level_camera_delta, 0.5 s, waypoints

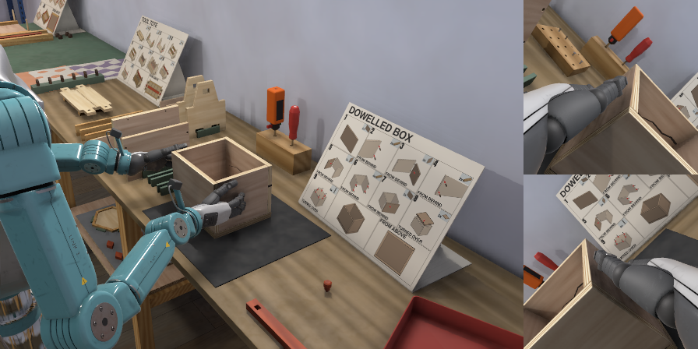R -112 636 1057, -18 14 97, 95 26 14, 21, tips 69 87 87, 32 119 116, 8 128 122. L -200 636 1178, 87 14 -47, -43 -26 -86, 21, tips 69 -88 87, 32 -119 116, 8 -129 122. Base. Camera 739, 1 48 88, 100 -1 0

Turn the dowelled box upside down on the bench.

R520495475503492502490t500500500i499502499m498481507 L480495530497508498490t500500500i498499499m497519507 B500500500
